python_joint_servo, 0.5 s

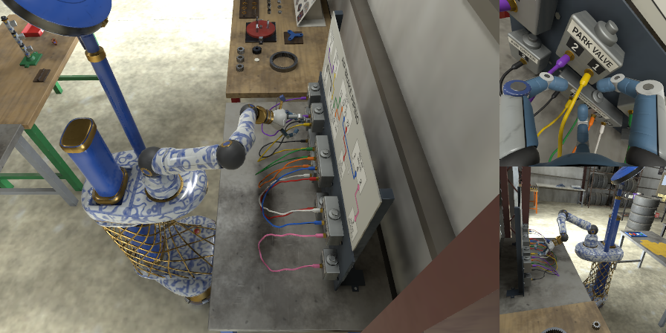R joints 19 66 76 113 38 -69 9, 632 282 221, 88 18 -44, 25 -96 9, 46, tips 0 -32 133, 26 16 133, -27 15 133. Torso joints 572. Base. Camera 475 -745 1305, -4 59 -81, 100 3 -3
arm.servo_j([0.330, 1.157, 1.322, 1.979, 0.667, -1.203, 0.151])
arm.gripper.move(0.046)
arm.move_thumb(0.000, -0.032, 0.133)
arm.move_index(0.026, 0.016, 0.133)
arm.move_middle(-0.027, 0.015, 0.133)
torso.move(0.572)
base.move(0.000, 0.000, 0.000)

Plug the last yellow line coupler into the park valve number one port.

arm.servo_j([0.405, 1.029, 1.504, 2.182, 0.955, -1.302, 0.145])
arm.gripper.move(0.045)
arm.move_thumb(0.000, -0.031, 0.133)
arm.move_index(0.026, 0.015, 0.132)
